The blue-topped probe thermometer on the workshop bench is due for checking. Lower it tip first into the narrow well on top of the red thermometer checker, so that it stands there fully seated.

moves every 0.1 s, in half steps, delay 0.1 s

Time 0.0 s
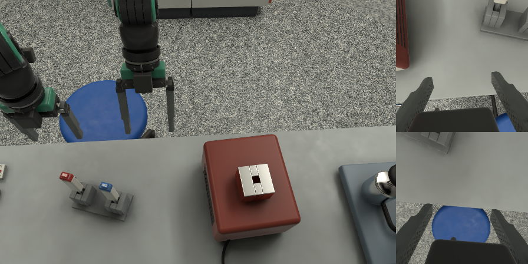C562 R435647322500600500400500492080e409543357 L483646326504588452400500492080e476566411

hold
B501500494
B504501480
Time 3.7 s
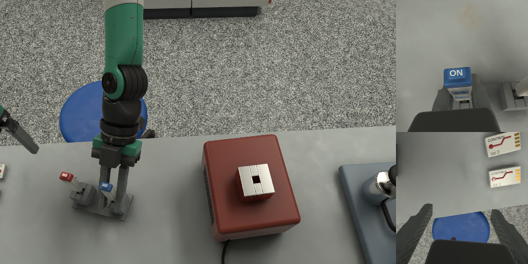C562 R414647316500600500402500518080e398543357 L466653286484572432403500523020e476563369

L497480500500502500500
L497464500
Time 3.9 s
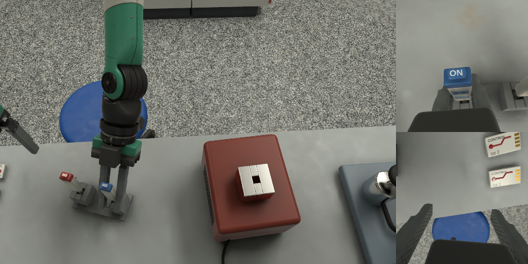C562 R414647316500600500402500518080e398543357 L465652286484572432403500524020e476563370

L501442502501500502500
L506416501500496500500
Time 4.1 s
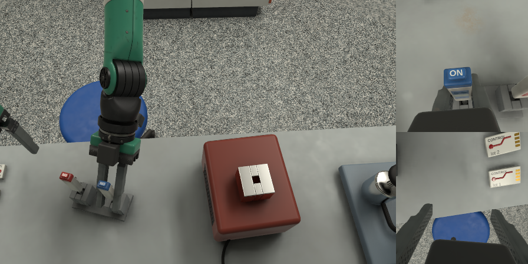C562 R414647316500600500402500518080e398543357 L465648286483572433403500524020e476565375

L524398504500490500500
L558400507500480500500
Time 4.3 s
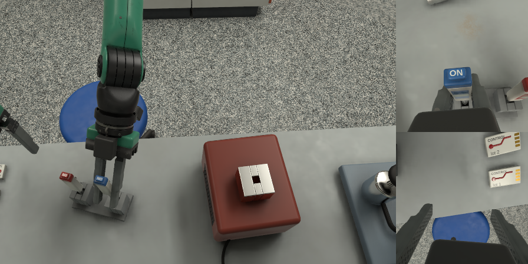C562 R414647316500600500402500518080e398543357 L466639286485572432402500522020e477566382

L591416513500472500500
L614438516500464500500
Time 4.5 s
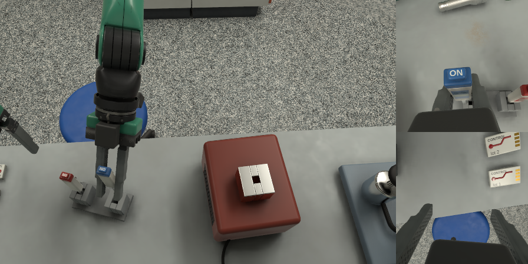C562 R414647316500600500402500518080e398543357 L474631287490572432401500514020e477566387

L625452519499460498500
L627462520500456500500
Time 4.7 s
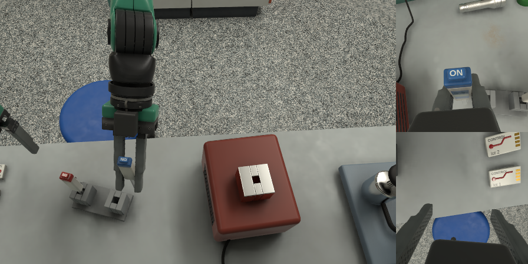C562 R414647316500600500402500518080e398543357 L484626289498572431400500503020e477566390

L629464521500456500500
L630466520500456500500
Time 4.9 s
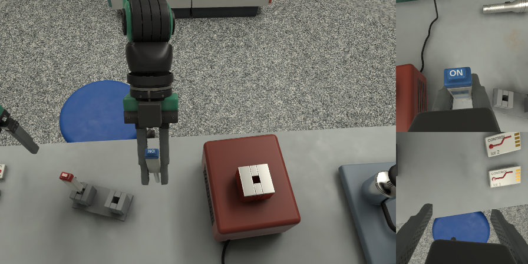C562 R414647316500600500402500518080e398543357 L498622292509572432401499486020e476566391

L630466520499458498500
L629466521500462497500
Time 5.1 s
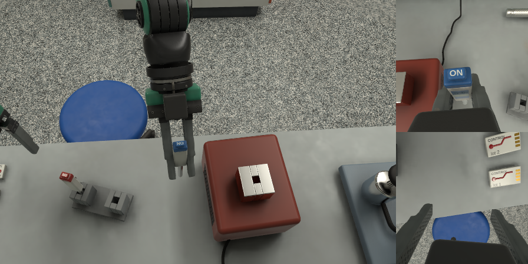C562 R414647316500600500402500518080e398543357 L507620293516572433403499477020e476566391

L617468520502470499500
L595474515502480499500
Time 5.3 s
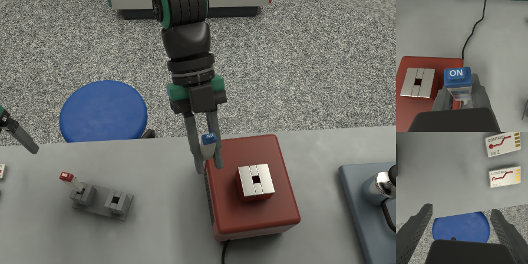C562 R414647316500600500402500518080e398543357 L518617295523572435406500467020e477566390

L567482510500488500500
L535492505
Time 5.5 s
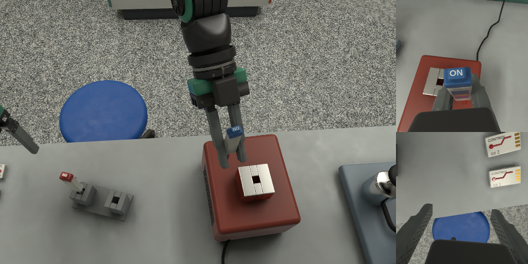C562 R414647316500600500402500518080e398543357 L526614296526572436407500462020e478566388

hold
hold
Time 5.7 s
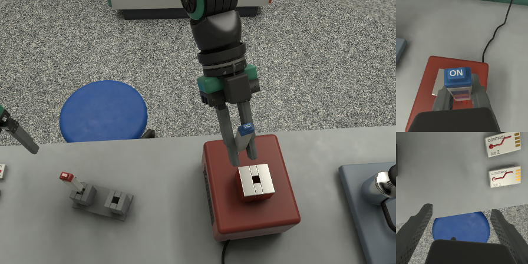C562 R414647316500600500402500518080e398543357 L527614296526572436408500462020e478566387

hold
L515500490
L530500480
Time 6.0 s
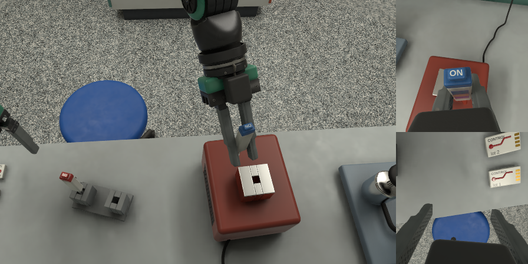C562 R414647316500600500402500518080e398543357 L527614296526572436408500462020e479566387

L546502470
L549504468
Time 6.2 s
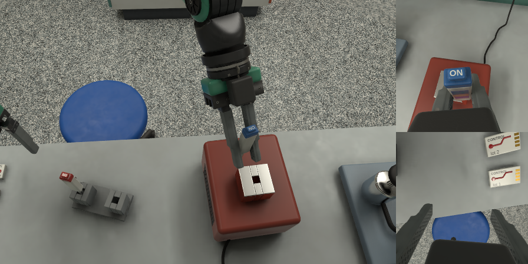C562 R414647316500600500402500518080e398543357 L530614294526572436408500462020e481566383

L542506473
L532506479
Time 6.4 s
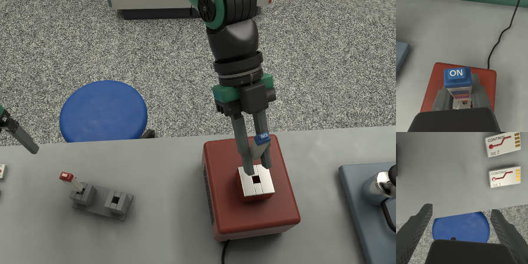C562 R414647316500600500402500518080e398543357 L535615291526572436407500462020e484565380

L518512490
L507520496
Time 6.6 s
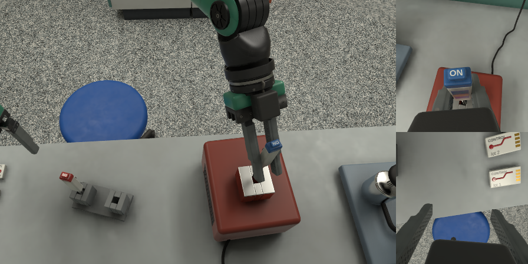C562 R414647316500600500402500518080e398543357 L537616290526572436408500462020e486565378

L502528499
L500536500
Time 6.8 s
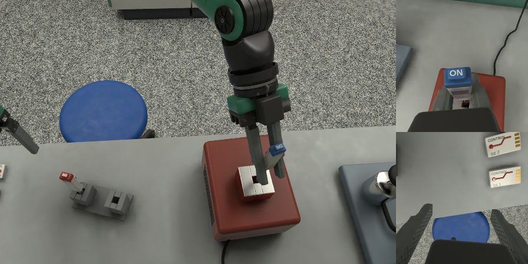C562 R414647316500600500402500518080e398543357 L538618289526572436408500462020e486565377

L498540501
L498540501
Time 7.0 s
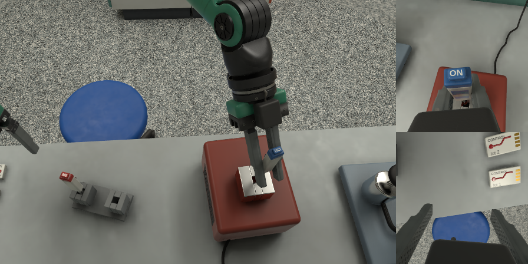C562 R414647316500600500402500518080e398543357 L538622289526572436408500462020e486564377

L500536500
L500530500
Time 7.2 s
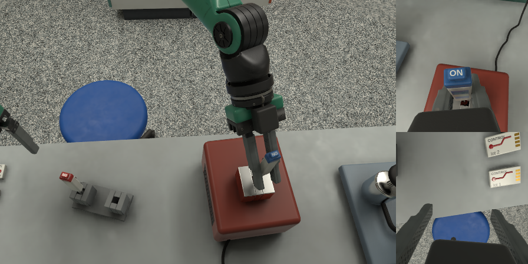C562 R414647316500600500402500518080e398543357 L537625289526572436408500462020e487564376

L500522500
L500514500
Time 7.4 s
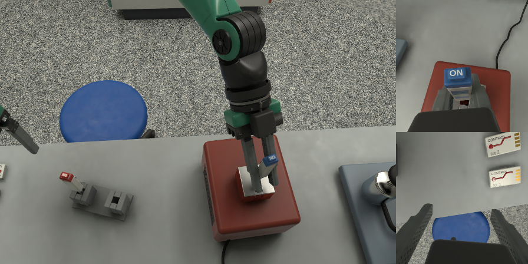C562 R414647316500600500402500518080e398543357 L537627289526572436408500462020e487564376

L500508500
hold
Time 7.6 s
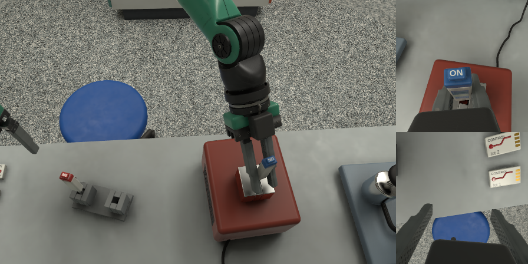C562 R414647316500600500402500518080e398543357 L538628289526572436408500462020e487564376

hold
L498504501500500500510
L498504501500500500504
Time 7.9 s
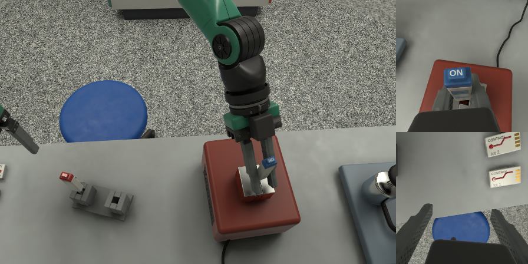C562 R414647316500600500402500518080e398543357 L538628289526572436408500462020e487564376

hold
hold
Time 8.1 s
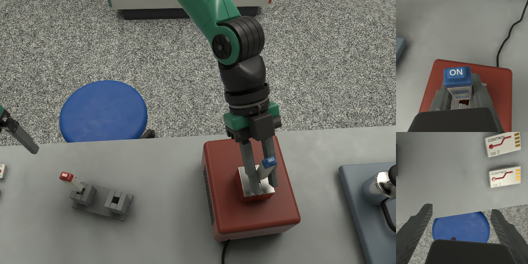C562 R414647316500600500402500518080e398543357 L537629290526572436408500462024e487564376

L502498499
hold
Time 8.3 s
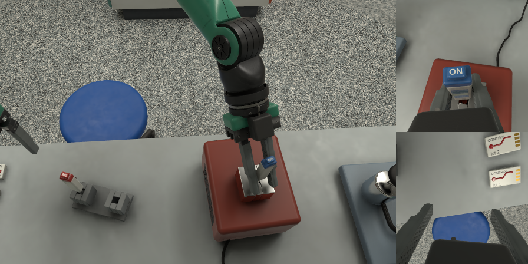C562 R414647316500600500402500518080e398543357 L537629289526572436408500462024e487564376

hold
hold
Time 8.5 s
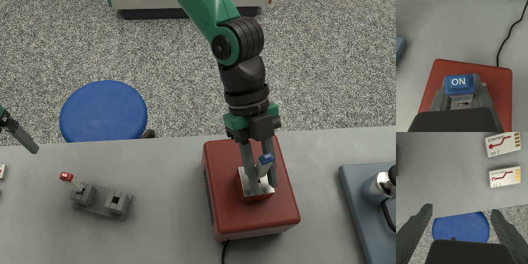C562 R414647316500600500402500518080e398543357 L537629289526572436408500462024e487564376

L500500500500500500521
hold
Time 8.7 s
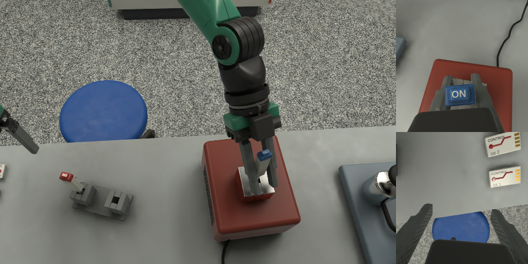C562 R414647316500600500402500518080e398543357 L538629289526572436408500462024e487564376

hold
hold
